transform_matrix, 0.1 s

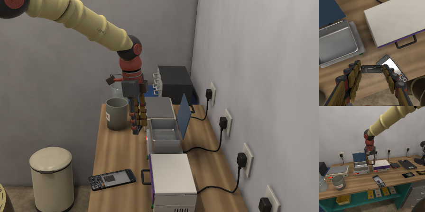R 539 363 190, 13 -4 -99, -32 -95 0, 51. Camera 487 -725 811, 10 89 -45, 99 -8 6
matrix: 0.939 -0.319 0.130 0.539 -0.316 -0.948 -0.045 0.363 0.137 0.001 -0.991 0.190; gripper: 0.051

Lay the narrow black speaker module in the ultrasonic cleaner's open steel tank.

matrix: 0.975 -0.209 0.078 0.575 -0.208 -0.978 -0.020 0.398 0.081 0.004 -0.997 0.189; gripper: 0.050
